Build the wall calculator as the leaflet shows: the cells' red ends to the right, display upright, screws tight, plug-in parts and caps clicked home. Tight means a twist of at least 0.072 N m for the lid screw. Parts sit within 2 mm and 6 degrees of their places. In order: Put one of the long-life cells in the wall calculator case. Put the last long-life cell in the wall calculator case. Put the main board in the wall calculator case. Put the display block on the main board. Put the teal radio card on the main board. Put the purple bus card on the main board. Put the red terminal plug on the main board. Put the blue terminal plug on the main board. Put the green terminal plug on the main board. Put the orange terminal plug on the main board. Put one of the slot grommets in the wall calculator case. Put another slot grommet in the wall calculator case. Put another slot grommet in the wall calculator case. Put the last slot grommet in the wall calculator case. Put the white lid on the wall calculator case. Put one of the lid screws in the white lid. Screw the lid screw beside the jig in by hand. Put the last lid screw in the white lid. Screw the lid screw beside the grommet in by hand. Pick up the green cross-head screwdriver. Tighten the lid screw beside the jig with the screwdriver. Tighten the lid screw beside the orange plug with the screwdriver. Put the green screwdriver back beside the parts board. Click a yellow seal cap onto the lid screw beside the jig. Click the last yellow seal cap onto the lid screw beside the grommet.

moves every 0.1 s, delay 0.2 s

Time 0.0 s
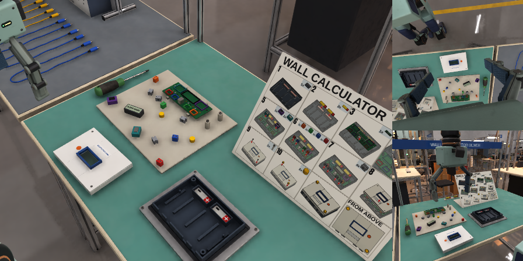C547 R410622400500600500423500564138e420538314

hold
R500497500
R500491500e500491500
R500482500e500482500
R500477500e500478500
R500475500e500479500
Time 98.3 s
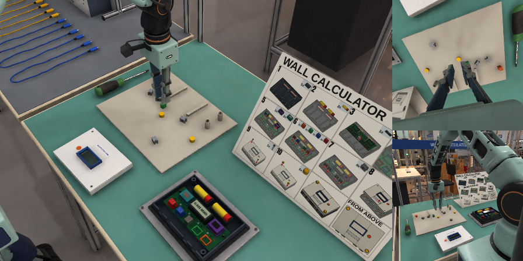C547 R475673451499600500436500576023e429552397

R499510509
hold
R500502500
hold
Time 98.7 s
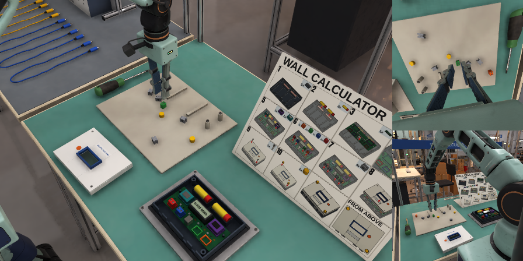C547 R474677459498600500426499568023e431557401

hold
hold
R500507499
R500514499500501499500
R500521500
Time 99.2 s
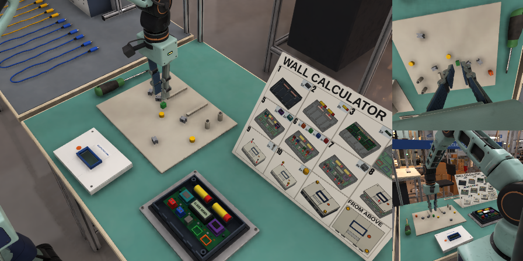C547 R474678459499600501427499568023e431557401

R500523500
R500518500
R500511500
R500505501
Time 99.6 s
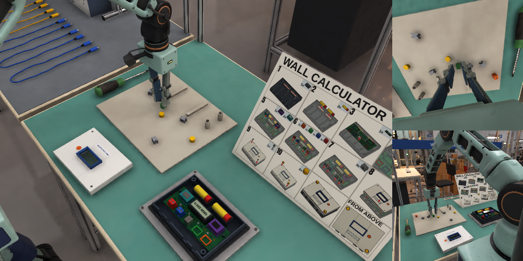C547 R474686458499600500427499569023e432561403

hold
hold
R500500499499500500477
hold
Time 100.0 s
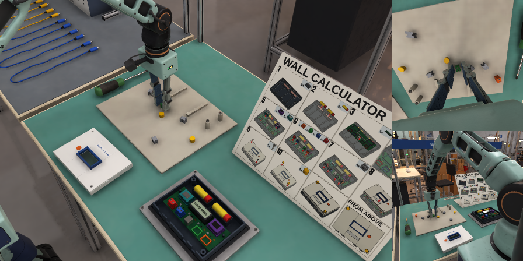C547 R474689459499600501427499569023e433563404

R500500500
hold
hold
hold
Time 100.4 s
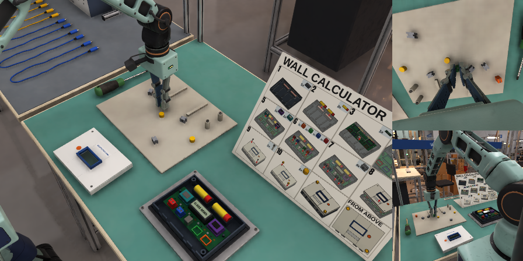C547 R474689458499600500427500569011e433563405

hold
hold
R500493500
R500484499500499500500
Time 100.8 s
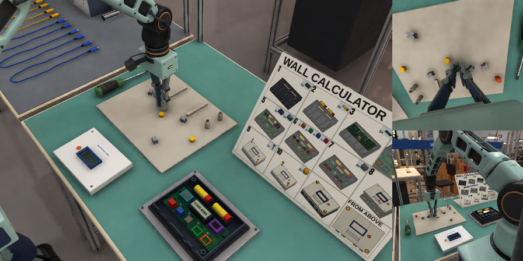C547 R474689458499600500427500569011e433563405

R501471495500494500500
R503461488500489500500
R508465474500485500500
R511475461500482501500
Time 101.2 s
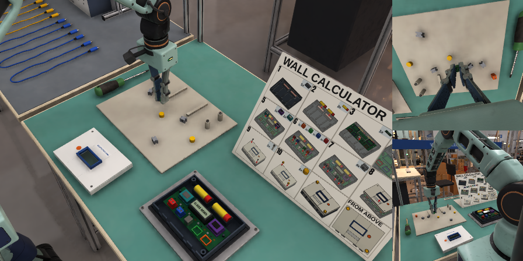C547 R474680457500600500423500564011e431559402

R513488455500481501500
R514495452499481501500
R515499450499481500500
R515500450499481500500
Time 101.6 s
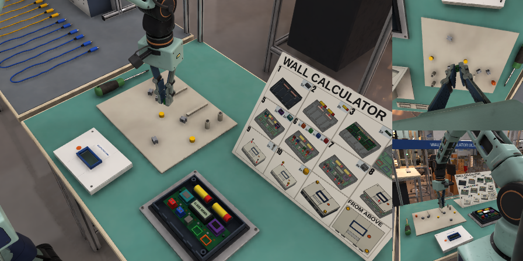C547 R479670440500600501409500541011e432548389

R514500450499481500500
R514500450500481501500
R515500450500481500500
R515500450499481500500
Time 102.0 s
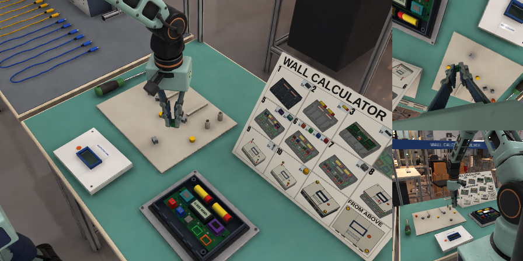C547 R486670419500600500401500513011e436542376

R514500450499481500500
R514500451499481500500
R515500450500481500500
R514500450500481500500
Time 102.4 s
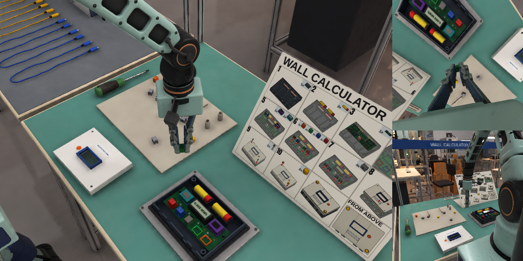C547 R492670397500600500401500484011e439540363

R514500450500481500500
R514501451499481500500
R513505450499481500500
R511510453500482500500
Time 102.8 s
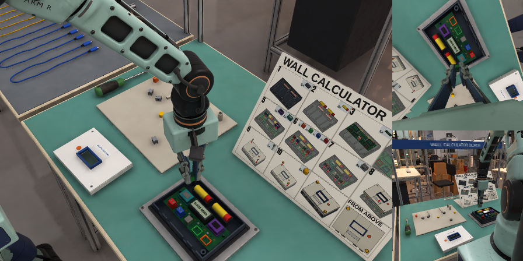C547 R499670375500600500410500457011e441539350

R506517460500486500500
R501521471500491500500
R498520483
R498514492
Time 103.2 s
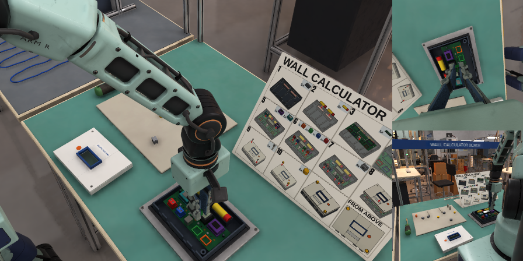C547 R502676356499600501422500437011e444541338

R499506498
hold
R500500500
hold
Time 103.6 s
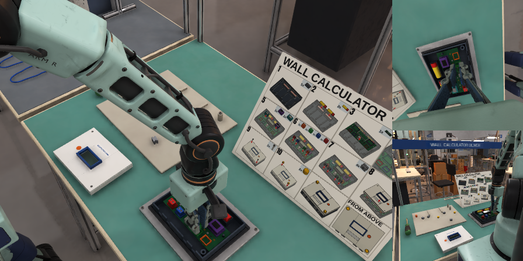C547 R502681353500600500424500435011e447544336

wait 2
R499504499500499500500
R499507497
R500509497
R500508499
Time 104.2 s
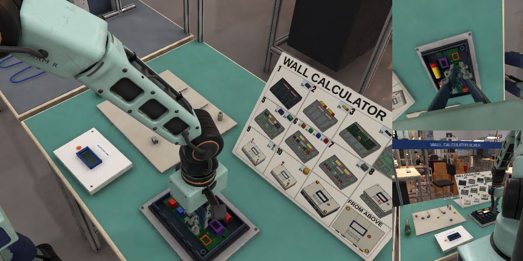C547 R502682353500600500424500435011e447544336

R500506500
R500506500
R500504500
hold
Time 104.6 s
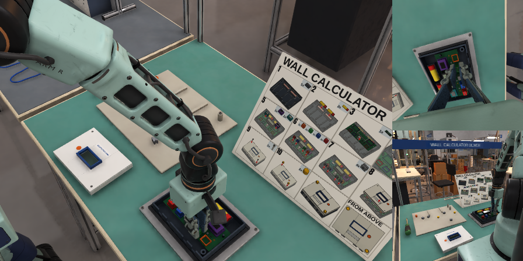C547 R502684352500600500424500435011e449546336

hold
R500500500
R500497500
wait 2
R500499500
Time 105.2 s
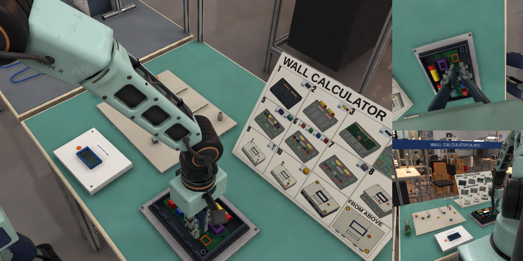C547 R502684352500600500424500435011e449546336

hold
R500499500
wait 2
R500503500
R500506500
R500505500
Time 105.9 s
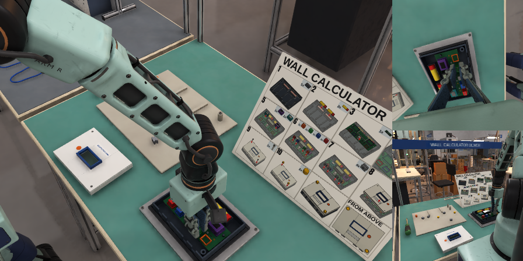C547 R502684352500600500424500435011e448545336

hold
R500502500
R500500500500500500514
R500500500500500500506
hold
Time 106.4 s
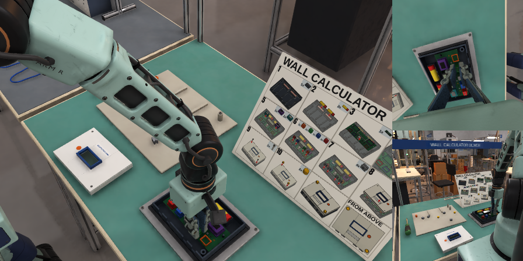C547 R502684352500600500424500435011e449546336

hold
R500498500
R500491500
R500482502500501500506
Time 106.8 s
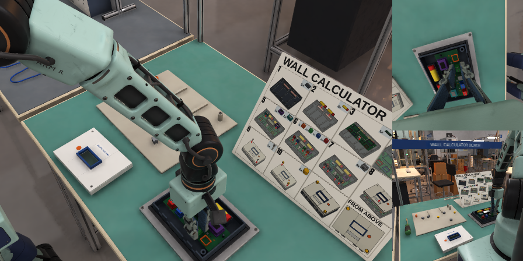C547 R502684352500600500424500435017e449546336

R497473511500505500500
R494468522500509500500
R491476536500512500500
R489487548500514501500
